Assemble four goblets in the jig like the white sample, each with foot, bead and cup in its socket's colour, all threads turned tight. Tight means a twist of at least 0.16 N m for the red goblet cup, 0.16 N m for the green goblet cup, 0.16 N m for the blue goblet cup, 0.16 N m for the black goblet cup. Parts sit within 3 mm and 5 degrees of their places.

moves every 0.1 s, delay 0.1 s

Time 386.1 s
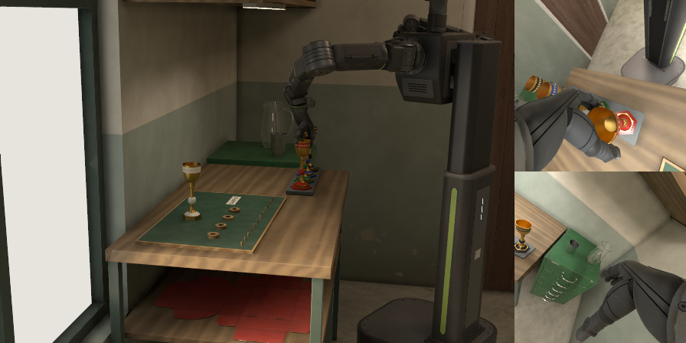C513 R638554967500600500410500543081t513490603i518589604m503590605r489590602l476588586e731530946 L543615838481594470449465422065t513500604i520422605m505422605r491466552l481466548e550535768

L498499500501419500500r500500502l501500501
L498499500502419500500e505503490
L498500499501419500500r500500502
L499500499501419501500l500501501
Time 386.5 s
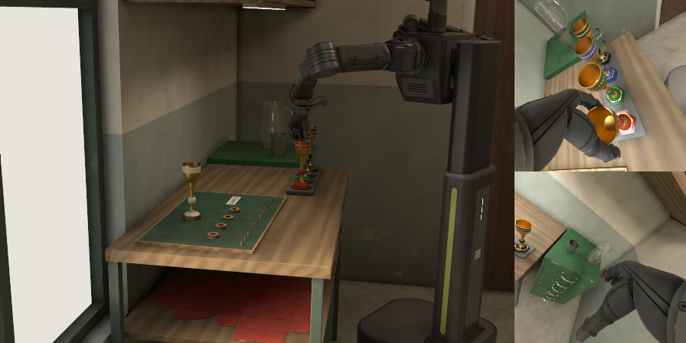C513 R638554967500600500410500543081t513490603i518589604m503590605r489590602l476588586e731530946 L544615838507593465519465408065t513500604i520422605m505422605r491466554l482466549e552536763

L499499499501419501500e496502507
L499499498501419501500t500496500i500502500m500503500
L499499498501419501500t500494500i500504500m500505500
L499499497500423501500t500494500i500504500m500505500e489500520
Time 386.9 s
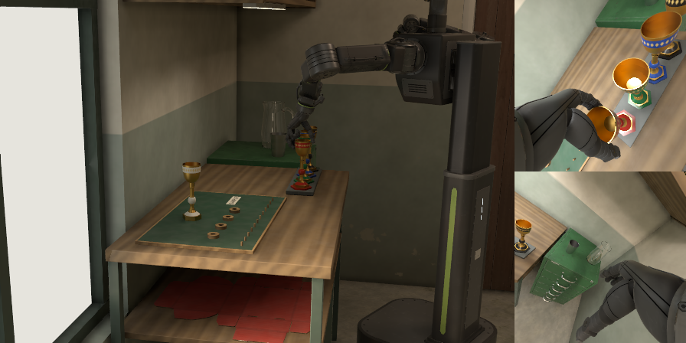C513 R638554967500600500410500543081t513490603i518589604m503590605r489590602l476588586e730530946 L544615838532594487587465465062t513498604i520423605m505424605r491466555l482467550e552537764

L500500498500443501500t500495500i500504500m500505500
Lt500499500i499500500m500501500
Lt500488500i499505500m500505499r500500499
Lt501478497i499510499m500510498r500500497l501500498
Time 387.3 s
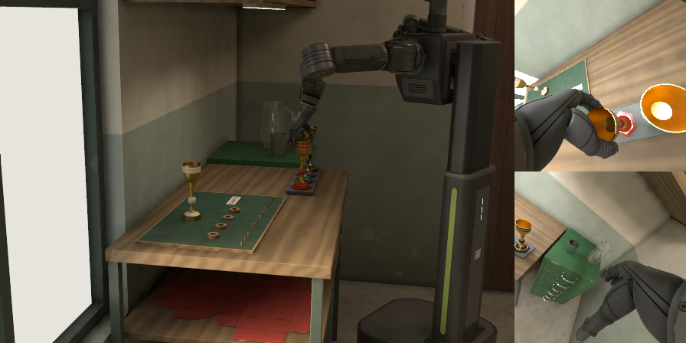C513 R638554967500600500410500544081t513490603i518589604m503590605r489590602l476588586e730530946 L544615839533594508592466520054t513493604i520427605m505427605r491466555l482467550e549537769

Lt502474495i499512499m500513497
Lt501481497i500509499m500511498
L501499499500513499500t500491499i500505500m500506499r500500498l501500498
L501499500500536499500t500495500i500503500m500504500r500500498
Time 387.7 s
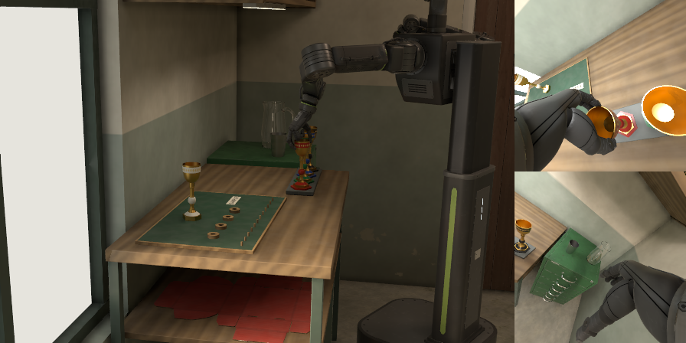C513 R638554967500600500410500544081t513490603i518589604m503590605r489590602l476588586e731530946 L544615838533594508592466521048t513488604i520428605m505428605r491466553l482467548e549537769

L501499501500559499500t499498500i499502500m500503500r500500498l500500498
L502500501500573500500t499499500i499501500m500502500r500500498l500500498
L502500501500578500500t499499500r500499498l500499499e507497486
L502499501501580500500t499498500m500503500r500499499
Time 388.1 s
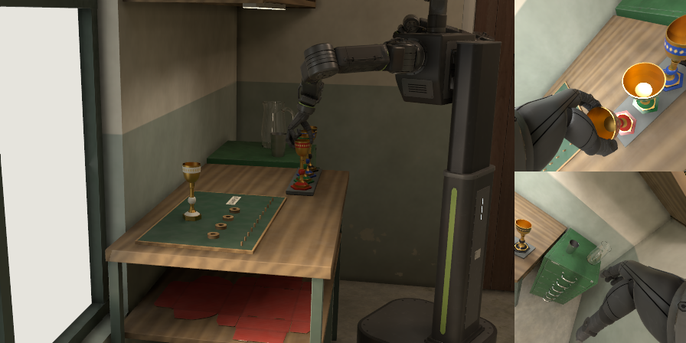C513 R638554967500600500410500543081t513490603i518589604m503590605r489590602l476588586e731530946 L544615838532594487587465466051t513491605i519428605m505427605r492467550l482467545e551537765

L502499500501580500500t499495500i500502501m501504500
L502499500501581500500t499493500i500503501m501505500r500499499l500499499
Re499500500 L502500500501581500500t499492499i500504500e497495506
L502500499501580500500t499490499i500506500m500507499r500499498l500499499
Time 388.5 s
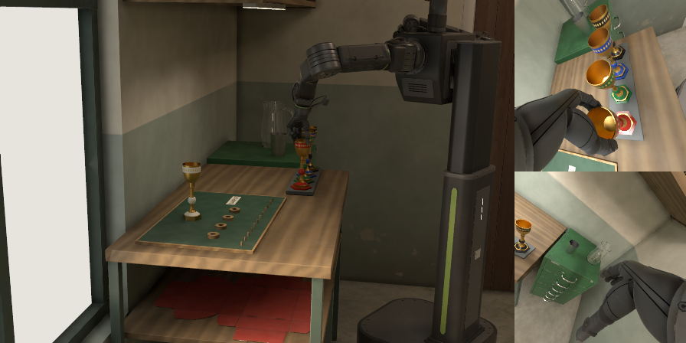C513 R638554967500600500410500544081t513490603i518589604m503590605r489590602l476588586e731530946 L544615838511594467529465411050t514490605i520428606m505428605r492465549l482466544e553536763

L502499499501580500500t499488499l500500499
L502499499501580500500t499487499i500507500m500509499r500499499l500500499
L502499499500581500500t499489499m500508499e490497522
L502500498500581500500t499491499i499506499m500506499
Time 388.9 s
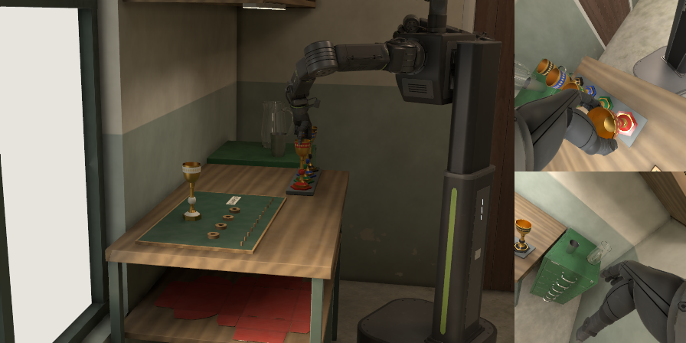C513 R638554967500600500410500543081t513490603i518589604m503590605r489590602l476588586e731530946 L544615838481594471451466420049t514490605i520429606m505428605r492464548l482465543e551535766

L502500498499581500500t498493499i499505499e489496527
L501499497499581500500i499504500m500505500
L500499497499580500500t498494500i500502500m501504500
L500499497499580500500t499495500m501503500r500500501l500500501e492496522
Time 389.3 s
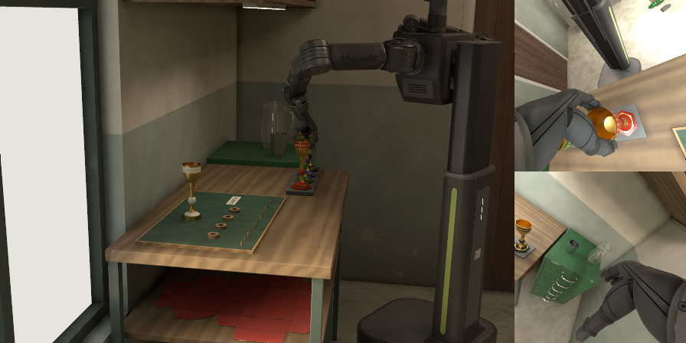C513 R638554967500600500410500544081t513490603i518589604m503590605r489590602l476588586e731530946 L543615838466594496407465487050t513491604i520429605m505428605r492464547l482465543e547534773

L500500498499568500500t500498500i500501500m500502500
L500499498499547500500t501500500m499500500r500500499l500500499
L501499499499512500500t500501500i500499500m499499500r500500499l500500499
L501499500499473500500t499501500i500498500m500498500
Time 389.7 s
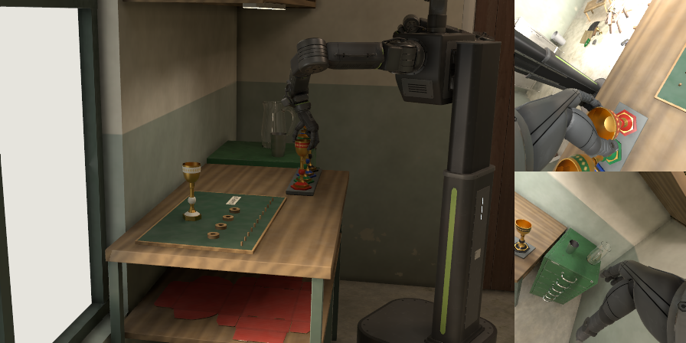C513 R638554967500600500410500544081t513490603i518589604m503590605r489590602l476588586e731530946 L543615838471594519420466549052t514492605i520428605m505428605r492464548l481465543e546534778

L501500501499444500500t499502500i500498500m500498500e504501490
L501500501500427500500t499503500i500497500m500497500
L501499501500421500500t500506500i500495500m500495500r500500502l501501503
L501499501500420500500i500496500m501497500r500501503e509501479
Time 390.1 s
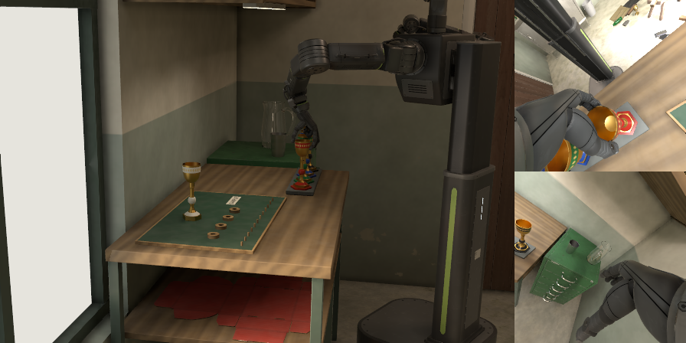C513 R638554967500600500410500544081t513490603i518589604m503590605r489590602l476588586e731531946 L543615838466594500406466500058t513495605i520425605m505425605r492464547l481465543e546534776

L500499501500419500500i500498500r500503504l501502503
L499499501501419500500r500501505l500501504
L499500501501419500500t499501500
L499499501501419500500r500499503
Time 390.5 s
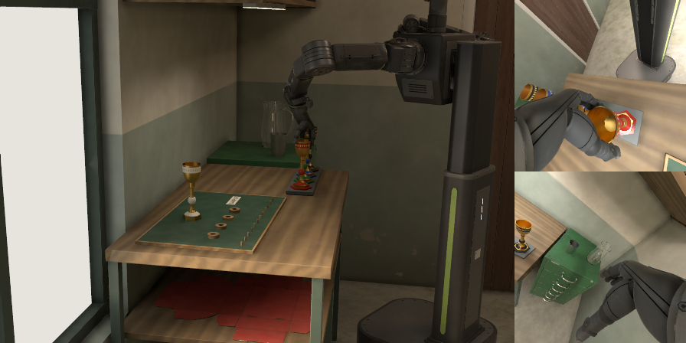C513 R638554967500600500410500543081t513490603i518589604m503590605r489590602l476588586e731530946 L543615838478594473441465428065t513499605i520422605m505422605r492466553l482467548e549535769

L499499500501419500500r500500502l500500502
L498499500501419500500
L498499499501419501500
L498499499501419501500
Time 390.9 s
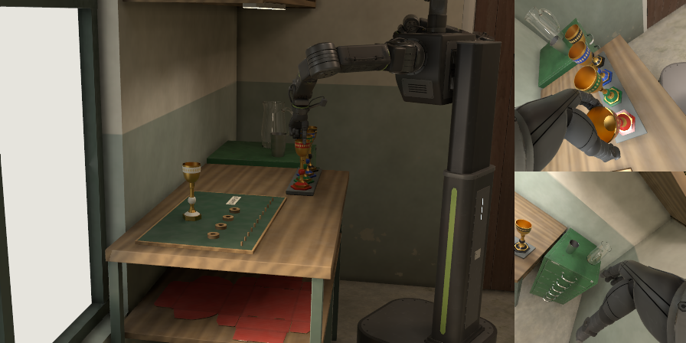C513 R638554967500600500410500543081t513490603i518589604m503590605r489590602l476588586e731530946 L544615838507594465518465408065t512500605i520422605m506422605r492466555l482467550e552536763

L499500499501419501500
L499499499501419501500
L499499498501419501500t500496500i500505500m500505500e492502514
L499499497500419501500
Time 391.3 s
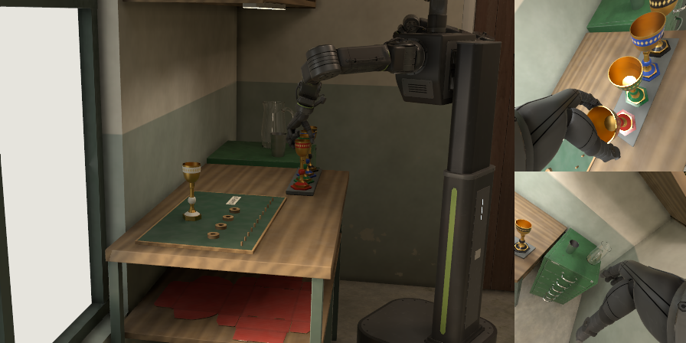C513 R638554967500600500410500544081t513490603i518589604m503590605r489590602l476588586e730530946 L544615838531594484583465456065t512500605i520422605m506422605r492466555l482467550e553538763

L500499497500432501500t500496500i500505500m500505500
L500500498500456501500t500496500i500504500m500499500
Lt500496500m500498500
L501500499t500498500i500501500m500502500
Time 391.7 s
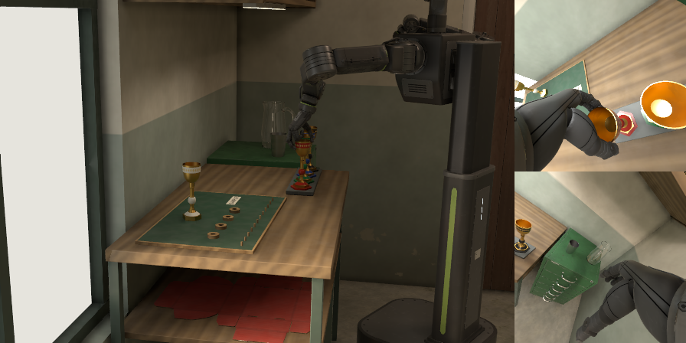C513 R638554967500600500410500544081t513490603i518589604m503590605r489590602l476588586e730530946 L544615838533594507592466519055t512494605i520428605m506426605r492466555l482467550e550539767

Lt501489500i499505500m500508499r500500499l501500499
Lt502479497i499511499m499513498r500500497l501500498
L501499499500504500500t502476497i499513499m499512498
L501499500500524500500t501482497i499511499m500510498l501500498
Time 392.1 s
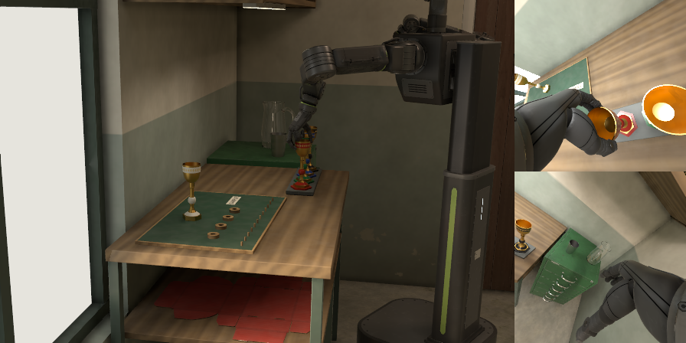C513 R638554967500600500410500544081t513490603i518589604m503590605r489590602l476588586e731530946 L544615838533594508592466521049t513490605i520429605m505429605r492466553l482467549e550539768

L501499501500548499500t500486498i499510499r500500498l501500498e505496491
L501500501500567499500t499491499i499508500m500508499r500500498
L502499501500576500500t499494500i499506500m500506500r500500498l500500498
L503499501500579500500t498496500i499505500m500505500r500500498l500500498
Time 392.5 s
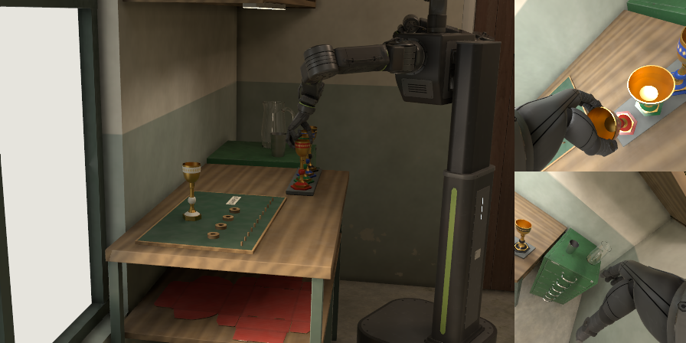C513 R638554967500600500410500543081t513490603i518589604m503590605r489590602l476588586e731530946 L544615838533594491591465476049t513491604i520429605m505429605r492466551l483467547e551538766

L503499500500580500500t498497500i499504500m501504500
L502500500501581500500t498495500r499499499l500499499
L502500500501581500500t499493500i500505500m501505500e498496502
L502500499501581499500t499490499i500506500m500506499
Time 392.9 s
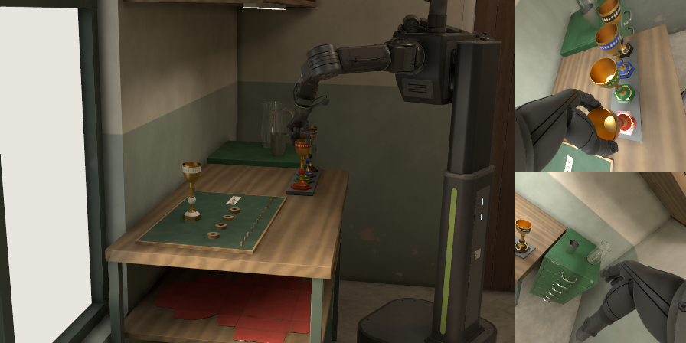C513 R638554967500600500410500544081t513490603i518589604m503590605r489590602l476588586e731530946 L544615838514594468539465415051t513493605i520429605m505429605r492466549l482467545e553538762

L502499499500580500500t499488499i499507500m500507499r500499499l500499499
L502500498500580499500r500499498
L502499498500580499500t499491499e488497520
L502499498500581499500t499492499i500506499m500506499r500499499l500499499
